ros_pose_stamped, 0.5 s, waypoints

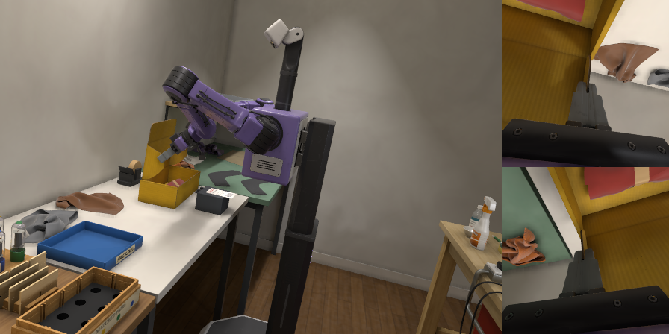R 500 -224 195, 46 -1 -89, 3 100 1, 2. L 474 66 191, 70 11 -71, -15 99 0, 2. Base. Camera -161 1491 554, 19 -96 -22, -96 -23 17
right_pose: {position: {x: 0.4998, y: -0.2240, z: 0.1952}, orientation: {x: 0.015, y: 0.971, z: 0.000, w: 0.238}}
right_gripper: {position: 0.0025}
left_pose: {position: {x: 0.4735, y: 0.0664, z: 0.1907}, orientation: {x: -0.072, y: 0.922, z: 0.028, w: 0.379}}
left_gripper: {position: 0.0023}
base: {forward: 0.0000, left: 0.0000, turn_left: 0.000}

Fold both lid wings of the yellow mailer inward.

right_pose: {position: {x: 0.4998, y: -0.2235, z: 0.1930}, orientation: {x: 0.014, y: 0.968, z: 0.003, w: 0.250}}
right_gripper: {position: 0.0030}
left_pose: {position: {x: 0.4735, y: 0.0652, z: 0.1894}, orientation: {x: -0.073, y: 0.917, z: 0.027, w: 0.390}}
left_gripper: {position: 0.0030}
